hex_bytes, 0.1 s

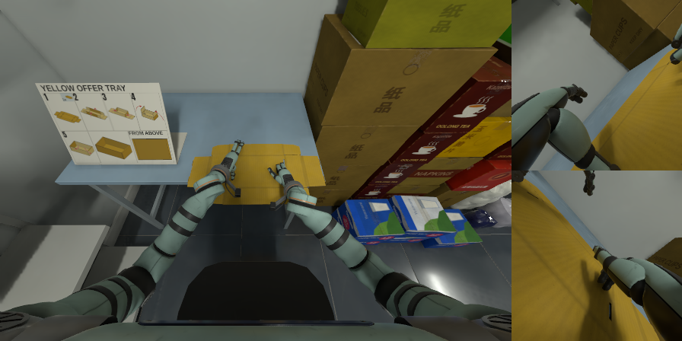R 98 580 360, -5 91 41, -12 -41 90, 0, tips 54 80 67, 19 68 88, 4 69 93. L -70 530 413, 18 81 56, -25 59 -77, 81, tips 12 31 89, 18 -110 90, 3 -111 91. Base. Head 0 49. Camera 1371, 0 82 57, 100 0 0

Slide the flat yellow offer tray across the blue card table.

7F97F9806800800800FFF80080080080080080080380D80C800800800800800800000800800800800800800800800800800800800800800
